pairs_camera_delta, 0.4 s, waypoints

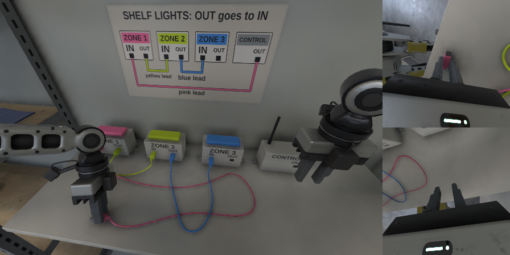R 274 114 365, 0 81 59, 99 8 -11, 28. L -237 230 411, 3 98 19, -7 -19 98, 15. Base. Head -3 36. Camera 451, 0 -81 -59

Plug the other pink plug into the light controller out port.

R: position x=+0 y=+0 z=+0 | L: position x=+49 y=-55 z=-5 rotation rx=+11.6 ry=+22.6 rz=+13.3 grip=-8
